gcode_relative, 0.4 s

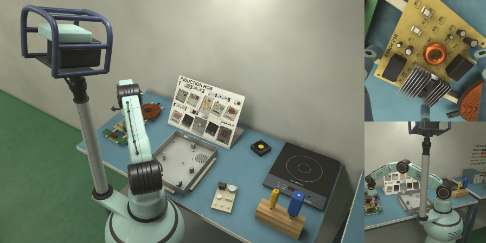R 419 498 33, 0 0 -100, 100 -1 0, 140, tips 0 -78 147, 67 39 147, -67 39 147. Base. Camera -524 -570 1201, 62 45 -64, 56 -83 -4

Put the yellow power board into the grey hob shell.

G91 G1 X0.0 Y0.0 Z0.0 A0.0 B0.0 C0.0 S122.8
M100 (thumb) 0.0 6.8 0.1
M100 (index) -7.4 -3.7 0.3
M100 (middle) 7.4 -4.5 0.3
